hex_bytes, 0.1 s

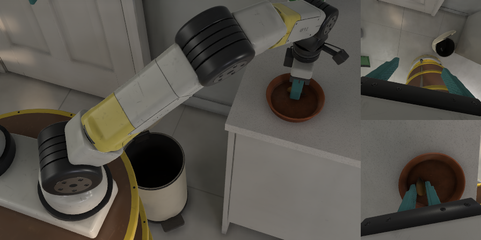R 253 1004 743, 0 100 0, -28 0 -96, 24. L -477 830 952, 0 100 0, 94 0 -35, 110. Camera 1936, -4 84 55, 100 5 0

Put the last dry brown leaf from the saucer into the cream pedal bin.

805802801800800800CE5800800800800800800000
